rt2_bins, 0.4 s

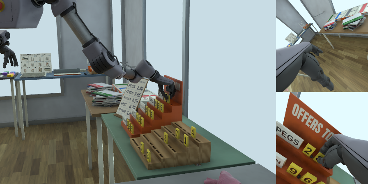R 485 -628 197, 13 -17 -98, 50 -84 21, 5, tips 15 36 124, 21 56 125, 5 56 125, -12 43 56, -28 40 50. L 593 425 346, 0 0 -100, -100 0 0, 96, tips 15 12 123, 26 -105 124, 5 -106 125, -16 -106 122, -40 -102 103. Base. Camera -1168 -868 547, 95 24 -19, 24 -97 -2

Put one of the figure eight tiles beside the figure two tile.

0 128 128 135 128 128 128 201 128 121 128 129 135 128 128 135 128 128 127 133 128 127 131 128 128 128 128 128 128 0 128 128 128 128 128 128 128 128 128 128 128 128 128 128 128 128 128 128
